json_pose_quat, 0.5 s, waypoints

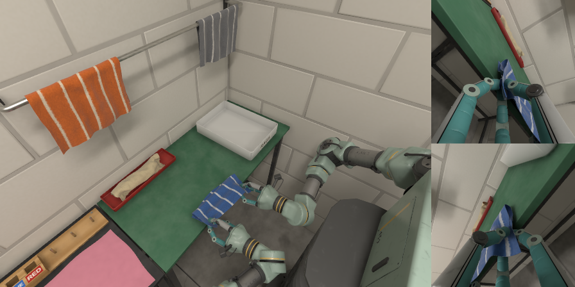R 514 -119 838, 99 0 -15, -15 1 -99, 13, tips 0 5 143, -1 21 147, -16 8 145. L 514 74 832, 98 0 -18, 18 0 98, 3, tips 0 9 147, 8 -6 146, -7 -7 148. Base. Camera 255 346 1625, 45 -53 -72, -78 -62 -3
{"right": {"position": [0.514, -0.119, 0.838], "rotation": [0.462, -0.535, 0.539, -0.458], "gripper": 0.013, "thumb": [0.000, 0.005, 0.143], "index": [-0.001, 0.021, 0.147], "middle": [-0.016, 0.008, 0.145]}, "left": {"position": [0.514, 0.074, 0.832], "rotation": [0.454, 0.544, 0.540, 0.454], "gripper": 0.003, "thumb": [0.000, 0.009, 0.147], "index": [0.008, -0.006, 0.146], "middle": [-0.007, -0.007, 0.148]}, "base": [0.000, 0.000, 0.000]}

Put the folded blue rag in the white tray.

{"right": {"position": [0.513, -0.121, 0.838], "rotation": [0.459, -0.538, 0.540, -0.457], "gripper": 0.044, "thumb": [0.000, 0.030, 0.122], "index": [-0.032, -0.019, 0.108], "middle": [0.019, -0.011, 0.116]}, "left": {"position": [0.515, 0.076, 0.831], "rotation": [0.453, 0.544, 0.541, 0.455], "gripper": 0.045, "thumb": [0.000, -0.024, 0.122], "index": [-0.027, 0.016, 0.111], "middle": [0.032, 0.018, 0.107]}}
